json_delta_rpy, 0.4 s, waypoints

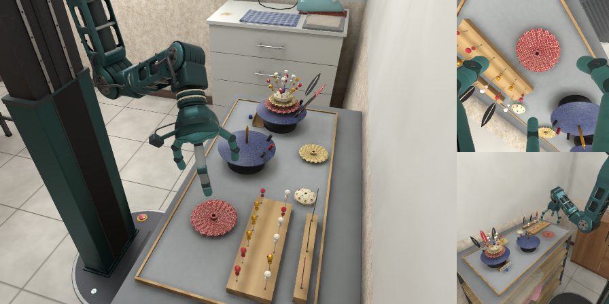R 421 -156 171, 18 -5 -98, -34 93 -10, 127, tips 0 -72 152, 62 36 152, -62 36 152. Base. Camera 638 -674 675, -24 74 -63, 95 30 -1

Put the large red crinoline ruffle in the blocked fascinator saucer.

{"arm": {"position": {"x": 10.8, "y": -8.0, "z": -128.8}, "rotation": {"roll": 2.6, "pitch": 10.1, "yaw": 20.9}, "thumb": {"thumb_x": 0.0, "thumb_y": -0.2, "thumb_z": -0.3}, "index": {"index_x": 0.6, "index_y": -0.3, "index_z": -0.1}, "middle": {"middle_x": -0.6, "middle_y": -0.3, "middle_z": -0.1}}, "base": {"forward": -0.1, "left": 0.0, "turn_left": 0.0}}
